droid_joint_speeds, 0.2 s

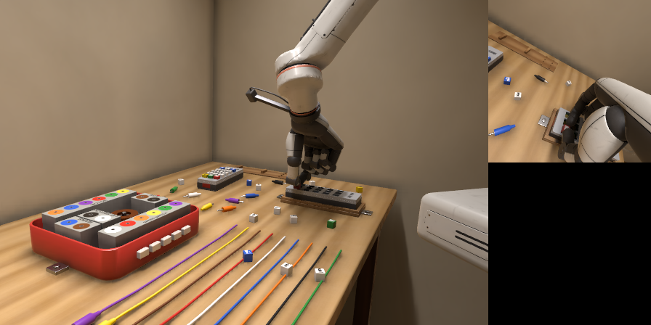R joints -42 23 120 -65 57 121, 505 227 43, 5 8 -100, 58 -82 -4, 0, tips 25 51 155, 26 80 157, 9 64 89, -14 61 80, -32 60 72. Torso joints 493. Base. Camera -249 635 281, 92 -32 -21, -32 -95 3

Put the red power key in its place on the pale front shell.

[0.00, 0.01, 0.01, -0.01, -0.01, 0.01, 1.00, -0.003, -0.033, 0.015, -0.006, 0.030, 0.014, 0.000, 0.000, 0.000, 0.000, 0.000, 0.000, 0.000, 0.000, 0.000, 0.000, 0.000, 0.000, 0.00]
